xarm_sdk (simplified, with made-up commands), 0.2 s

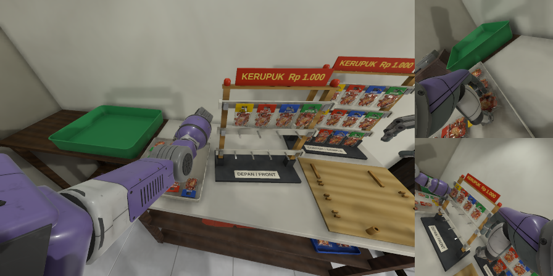R 616 -242 1043, 23 36 -91, 48 77 42, 30, tips 15 24 124, 21 69 125, 3 69 125, -12 70 121. L 601 418 760, 0 1 -100, 30 -95 -1, 48, tips 15 -15 124, 23 -79 125, 7 -79 125, -10 -41 61. Base. Head 29 40. Camera 175 42 1271, 67 37 -64, 49 -87 0
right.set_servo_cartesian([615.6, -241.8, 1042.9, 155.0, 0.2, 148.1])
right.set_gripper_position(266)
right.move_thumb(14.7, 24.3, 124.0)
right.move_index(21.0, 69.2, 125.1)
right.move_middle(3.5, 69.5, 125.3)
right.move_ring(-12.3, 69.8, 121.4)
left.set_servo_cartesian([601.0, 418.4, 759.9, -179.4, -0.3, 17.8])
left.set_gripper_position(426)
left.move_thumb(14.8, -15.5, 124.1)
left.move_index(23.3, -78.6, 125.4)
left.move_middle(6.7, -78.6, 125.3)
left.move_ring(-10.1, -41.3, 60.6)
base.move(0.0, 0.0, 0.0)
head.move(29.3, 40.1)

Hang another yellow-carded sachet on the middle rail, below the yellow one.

right.set_servo_cartesian([615.6, -242.0, 1042.8, 155.0, 0.2, 148.1])
right.move_thumb(14.6, 23.5, 124.0)
right.move_index(21.0, 69.9, 125.6)
right.move_middle(3.5, 69.6, 125.3)
right.move_ring(-12.8, 69.7, 122.0)
left.set_servo_cartesian([579.3, 430.9, 787.9, -174.5, 0.4, 13.3])
left.set_gripper_position(293)
left.move_thumb(14.9, -18.9, 123.7)
left.move_index(23.0, -76.5, 125.2)
left.move_middle(6.0, -77.5, 125.1)
left.move_ring(-10.0, -41.3, 61.1)
base.move(0.0, -0.1, 0.0)
head.move(29.3, 40.0)
